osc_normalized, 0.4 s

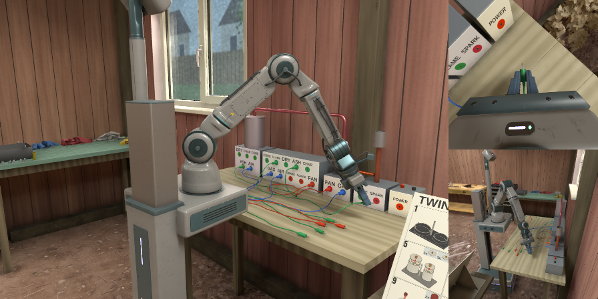R 473 -435 81, 32 -39 -86, -75 -66 1, 12. Base. Camera -765 -890 522, 71 67 -19, 68 -73 -2

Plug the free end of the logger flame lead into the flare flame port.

[0.128, 0.247, -0.057, 0.007, -0.006, 0.458, 0.86, 0.000, 0.000, 0.000]
